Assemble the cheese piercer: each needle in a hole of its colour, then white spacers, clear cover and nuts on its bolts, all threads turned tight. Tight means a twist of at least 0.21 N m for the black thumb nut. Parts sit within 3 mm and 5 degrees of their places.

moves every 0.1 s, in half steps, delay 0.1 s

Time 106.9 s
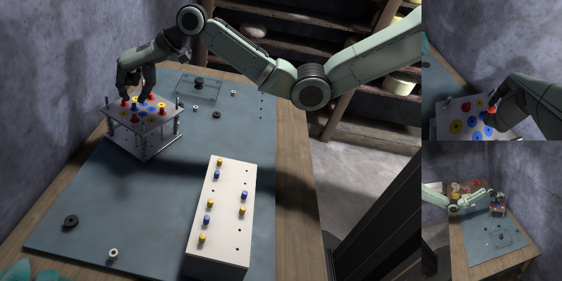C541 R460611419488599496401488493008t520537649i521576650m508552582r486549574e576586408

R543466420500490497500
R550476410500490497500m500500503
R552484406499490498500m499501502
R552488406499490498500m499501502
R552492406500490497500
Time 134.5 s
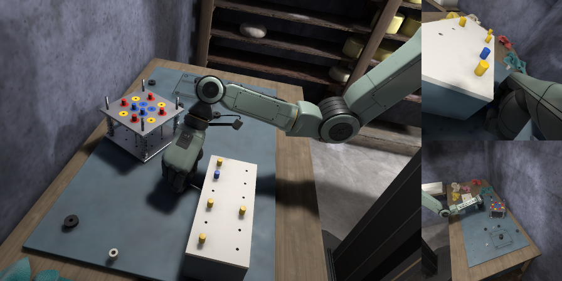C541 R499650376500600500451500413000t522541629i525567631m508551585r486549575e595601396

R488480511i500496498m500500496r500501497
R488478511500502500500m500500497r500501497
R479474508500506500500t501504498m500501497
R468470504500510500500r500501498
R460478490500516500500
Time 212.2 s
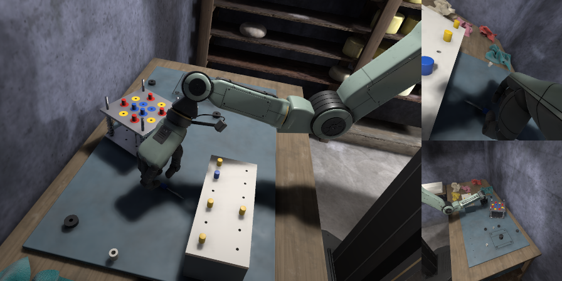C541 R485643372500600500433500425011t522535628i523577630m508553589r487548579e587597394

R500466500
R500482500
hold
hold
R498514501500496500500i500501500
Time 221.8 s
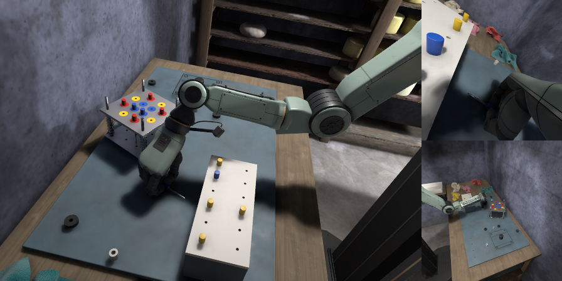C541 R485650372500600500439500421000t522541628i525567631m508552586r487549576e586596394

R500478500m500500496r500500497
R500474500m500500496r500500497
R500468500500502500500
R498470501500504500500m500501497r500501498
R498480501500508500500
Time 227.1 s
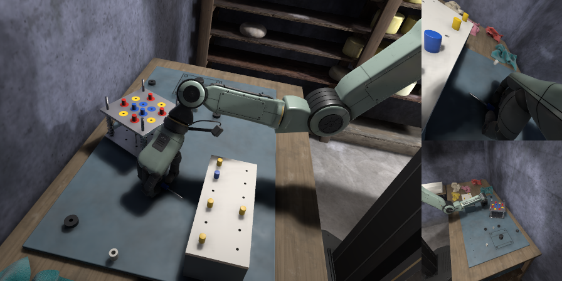C541 R485651372500600500440500420012t522534629i523578630m508553590r487549580e585595395

hold
Rt500503500i500497500
Rt500505500i500496500
Ri501496500
Ri501495500
hold
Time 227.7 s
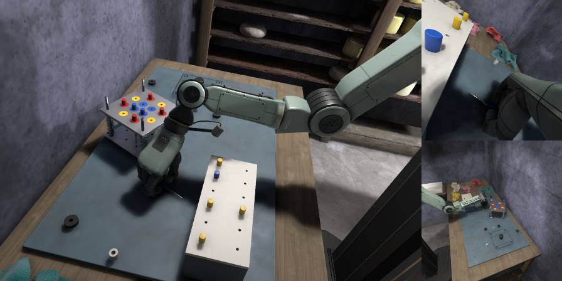C541 R485651372500600500440500420006t522539629i524575630m508553590r487549580e585595395

Rt500501500i500496500
Rt500502500i500496500
Rt500503500i500496500
Rt499500500i500500501
Rt500501499i500499499m500500499r500500499
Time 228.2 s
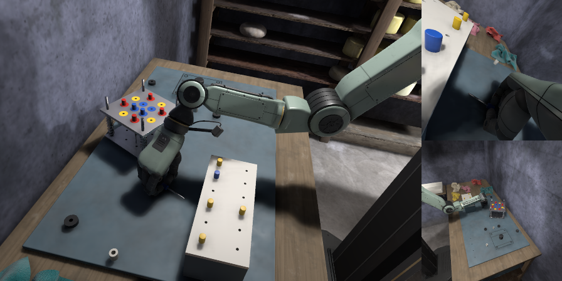C541 R485651372500600500440500420001t522541629i524569631m508553590r487549580e585595395

Rt501503498i501497498m500499496r500500496
hold
R500496500t500504499i500496499m500500496r500500496
R500486500m500500496r500500497
R500480500m500500496r500500497
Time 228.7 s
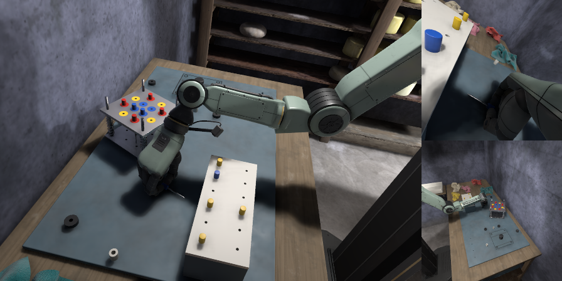C541 R485651372500600500440500420000t523541628i525568630m508552585r487549575e585595395

R500478500i501496498m500500496r500500497
R500474500m500500496r500501497
R500468500
R500470500500504500500m500501498r500501498
R500478500500510500500
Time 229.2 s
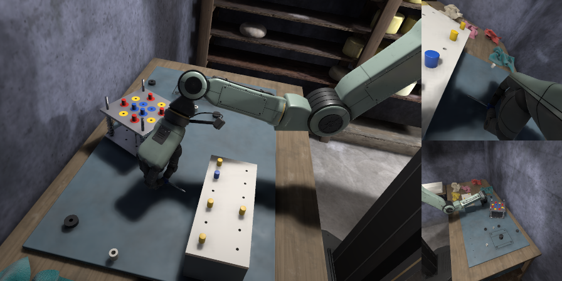C541 R485644372500600500440500420000t522542629i525568631m508552579r487550571e585595395

R500498497500510500500
R499524498500508500500
R500538500500506500500
R500532500
R502524499
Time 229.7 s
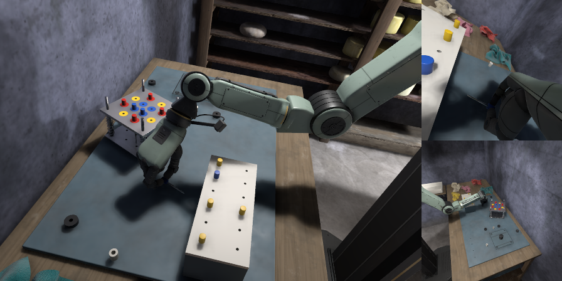C541 R485646372500600500433500425000t522542629i525568631m508553578r487550570e587597394

R502520499
R500514500
R500506500
hold
hold
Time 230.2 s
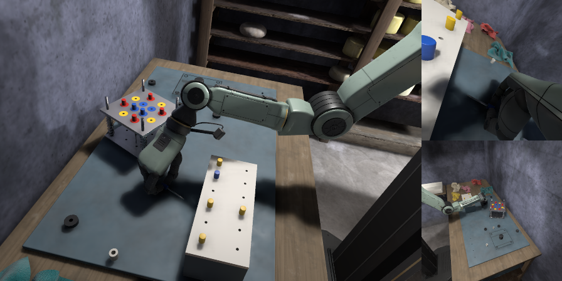C541 R485651372500600500433500425000t522542629i525568631m508553578r487550570e587597394

Rt500502499i500498499
Rt501500500i500499500
Rt500499500i500501500
Rt500499500
Rt500499500i500501500
Rt500499500i500502500
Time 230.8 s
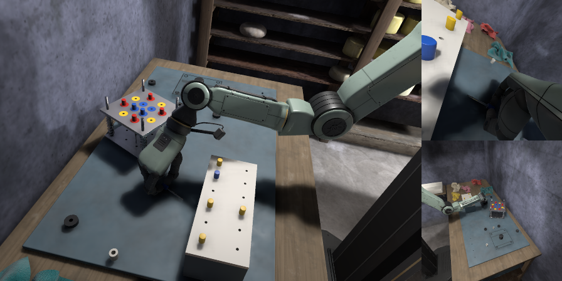C541 R485651372500600500433500425002t522540629i525569631m508553578r487550570e587597394

Rt500495500i500505500m500500501r500500501
Rt500494500i499507500m500499506r500499505
Rt500497500m500500507r500499507
Rm500500507r500499507
Rm500500505
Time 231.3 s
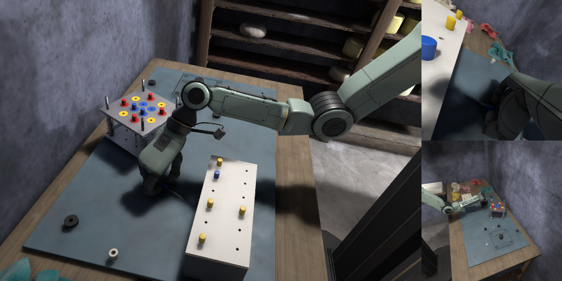C541 R485651372500600500433500425010t522535629i524576631m508552583r487549574e587597394

Rm500500504r500500503
hold
hold
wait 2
R500492500
R500478500
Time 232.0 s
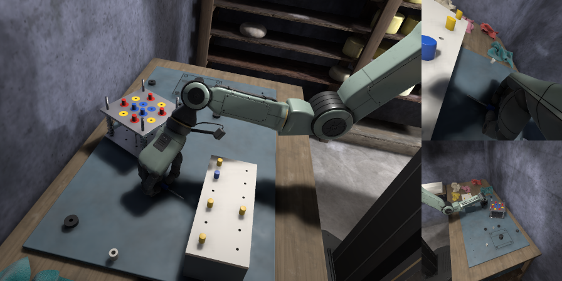C541 R485651372500600500433500425010t522535629i524577631m508553589r487549579e587597394

R500464500
R500454500
R500452500
R500460500
R500474500
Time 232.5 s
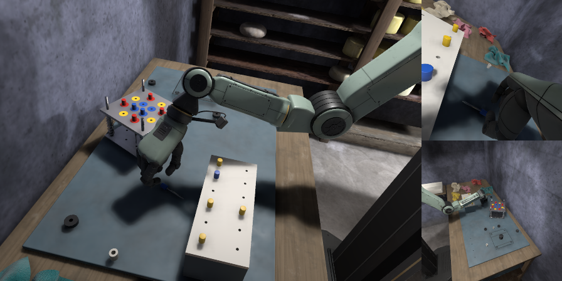C541 R485640372499600500433499425010t522535629i524577631m508553589r487549579e586596394

R500488500
hold
hold
R500516500500494500500t500499500i500501500
R498530501500488500500
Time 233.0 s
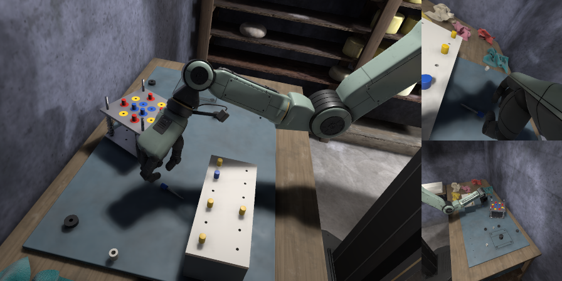C541 R485637372500600500433500425010t522535629i524577631m508553589r487549579e586596394

R497538500500486500500i500501499
R499540498500486500500
R500538500500490500500
R501534502
R501526502
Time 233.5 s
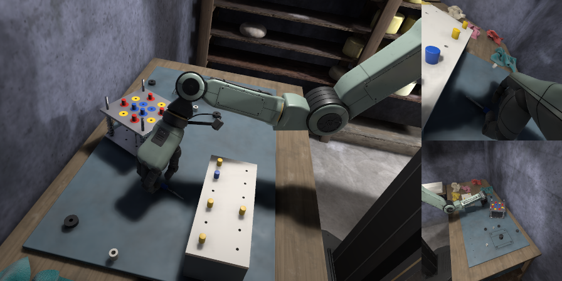C541 R485647372500600500443500418011t522535629i524578630m508553589r487549579e583594395

R500518500
R500508500
hold
hold
Rt500504500i500497500
Rt500505500i500495501
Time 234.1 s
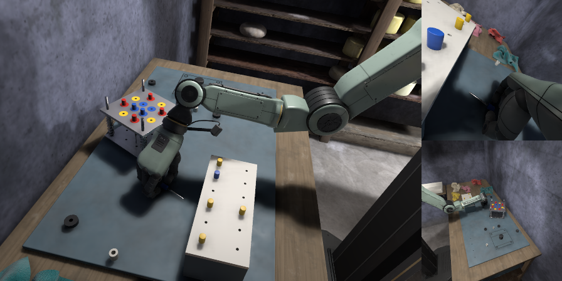C541 R485651372500600500443500418011t522535629i524578630m508553589r487549579e584594395

hold
Ri500495500
Rt500501500i501494500
Rt500501500i501494500
Rt500503500i501495500
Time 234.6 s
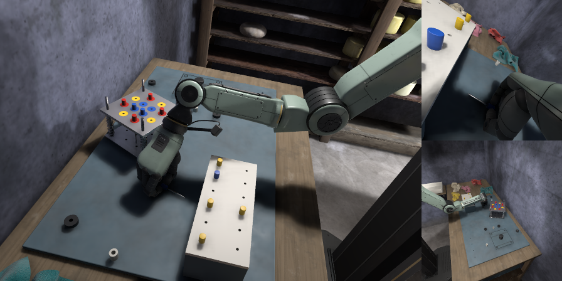C541 R485651372500600500443500418003t522540629i524570631m508553589r487549579e584594395

Rt500500499i500499499
Rt500502498i500498498m500500499r500500499
Rt501503498i501497498m500500496r500500496
R500496500t501504498i501496498
R500486500t501504499m500500496r500500496
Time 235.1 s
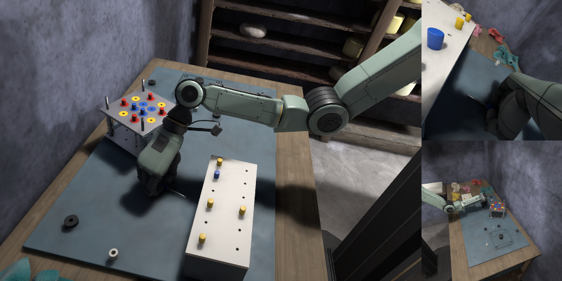C541 R485651372500600500443500418001t522540628i525568631m508553587r487549578e584594395

R500480500m500500496r500500497
R500478500m500500496r500500497
R500474500m500500496r500500497
R500466500500502500500
R500468500500508500500m500501497r500501498
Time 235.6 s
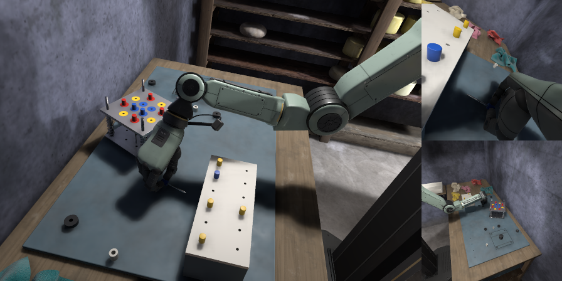C541 R485646372500600500443500418000t522541628i525567630m508553581r487549572e584594395

R500478500500512500500
R503500500499512498500
R503526500500512500500r499501499
R500536500500510500500
R500530500
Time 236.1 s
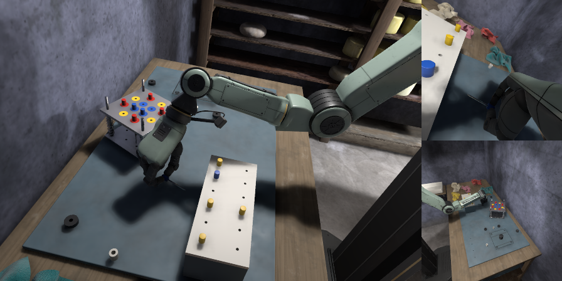C541 R485644372500600500435500424001t522541628i525567630m508554578r487550570e586596394

R500524500
R500522500
R500514500
R500506500
hold
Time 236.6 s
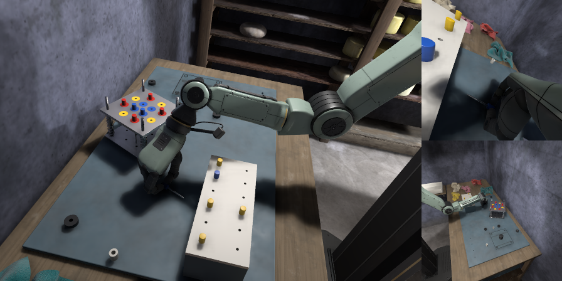C541 R485650372500600500433500426001t522541628i525567630m508554578r486551569e587597394

hold
Rt500502499i500497499
Rt500501500i500499500
Rt500499500i500501500
hold
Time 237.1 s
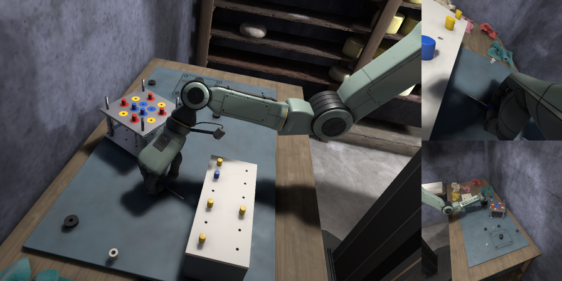C541 R485651372500600500433500426001t522540629i525568631m508554578r486551569e587597394

Rt500499500
Rt500499500i500501500
Rt500497500i500503500
Rt500494500i499508500m500499503r500499503
Rt500496500m500499506r500499506
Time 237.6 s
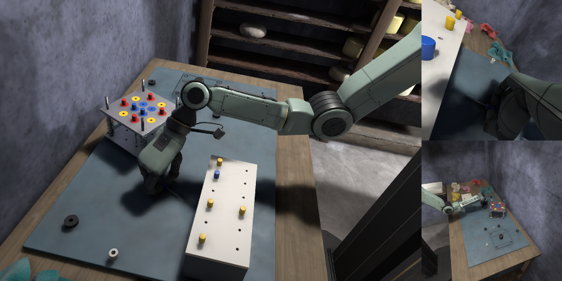C541 R485651372500600500433500426005t522538629i525571631m508554578r486551570e587597394

Rt500499500m500500507r500499507
Rm500500507r501499506
Rm500500505
Rm499499503r500499502
Rm499500502
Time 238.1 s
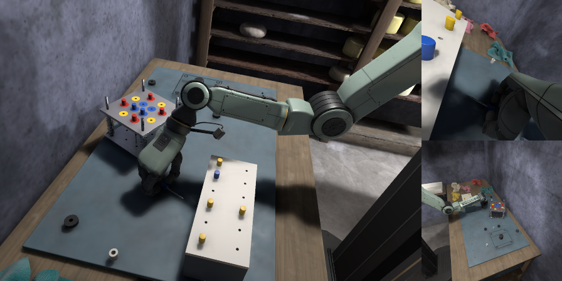C541 R485651372500600500433500426010t522536629i524577631m508553588r487548579e587597394

Rm500500501r500500501
hold
R500496500
R500486500
R500472500
R500458500
R500452500
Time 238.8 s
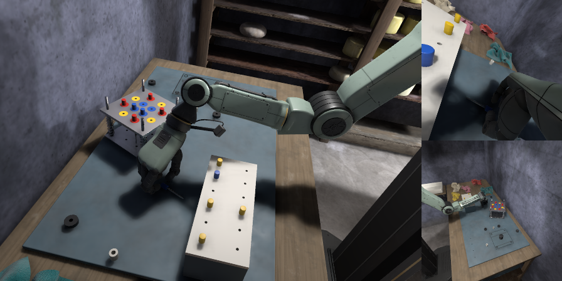C541 R485647372500600500433500426010t522536629i524577631m508552589r487548580e587597394

R502456499
R500466500
R500480500
hold
hold
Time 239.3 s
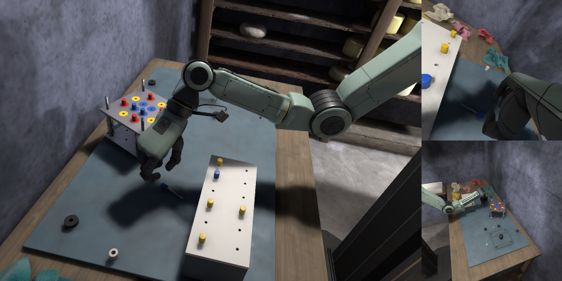C541 R485637372500600500433500426010t522536629i524577631m508552589r487548580e586596394

hold
R498516501500494500500t500499500i499501500
R498530501500490500500
R500538500500488500500
R500542500500488500500
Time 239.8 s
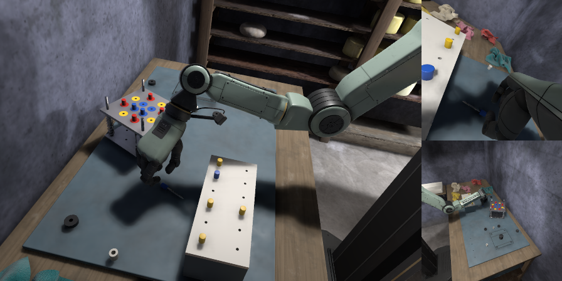C541 R485641372500600500437500422011t522535628i523578631m508552589r487548580e585595395

R500538500500492500500
R501532502
R501524502
R500518500
R500510500
